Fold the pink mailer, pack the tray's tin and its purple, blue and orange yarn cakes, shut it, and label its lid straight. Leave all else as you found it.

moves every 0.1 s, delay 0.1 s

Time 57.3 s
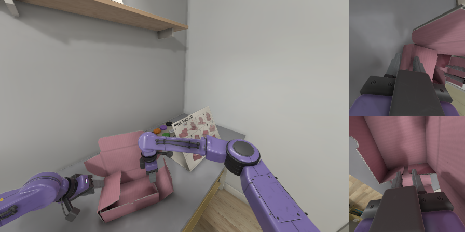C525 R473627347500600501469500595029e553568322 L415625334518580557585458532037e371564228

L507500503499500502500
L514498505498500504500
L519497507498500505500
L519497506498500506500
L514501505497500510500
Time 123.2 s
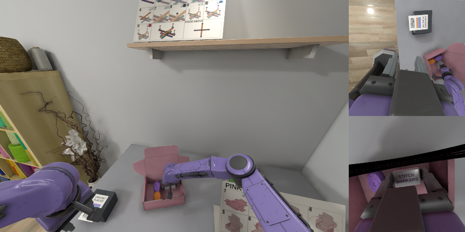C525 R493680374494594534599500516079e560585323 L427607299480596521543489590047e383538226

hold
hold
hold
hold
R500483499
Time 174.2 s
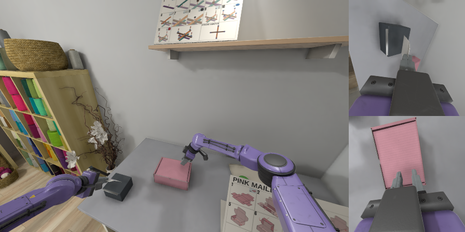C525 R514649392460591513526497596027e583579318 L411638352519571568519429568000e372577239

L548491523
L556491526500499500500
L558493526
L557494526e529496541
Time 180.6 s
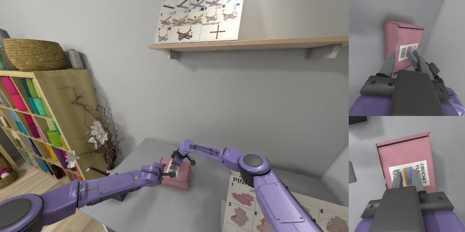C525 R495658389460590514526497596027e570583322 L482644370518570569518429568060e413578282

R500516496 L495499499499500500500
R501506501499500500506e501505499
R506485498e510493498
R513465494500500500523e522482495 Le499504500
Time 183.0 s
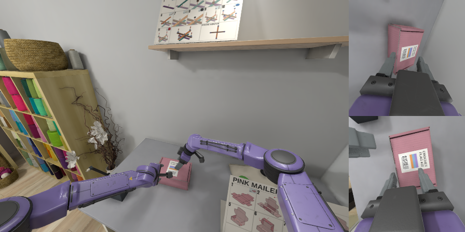C525 R505643382460591514526497596060e586574317 L479643369518571568518429569060e409577280

hold
hold
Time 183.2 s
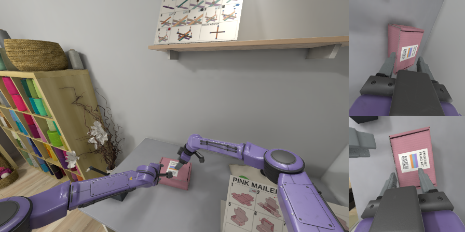C525 R505643382460591514526497596060e586574317 L479643369518571568518429569060e409577280

hold
hold
hold
hold
L500500500
done
